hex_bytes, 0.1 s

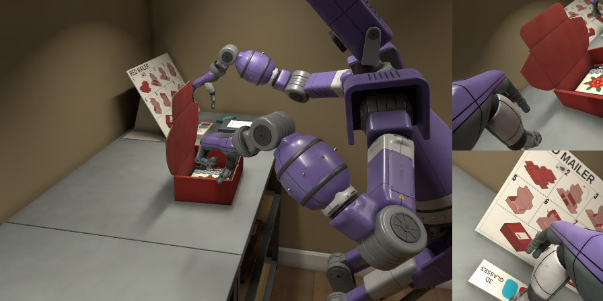R -94 466 1633, 0 100 0, -97 0 26, 72, tips 15 3 125, 21 91 125, 4 91 125, -13 92 122. L -33 421 912, -29 93 23, 73 37 -58, 21, tips 15 -22 125, 15 -73 125, 6 -44 74, -10 -40 66. Base. Camera 1385, 0 37 93, 100 0 0

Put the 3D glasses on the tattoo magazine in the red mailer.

80981B89A8008008003E7800800800800800800800800800800800800800800800800800800C5B800800800800800800800800800800800800800800800
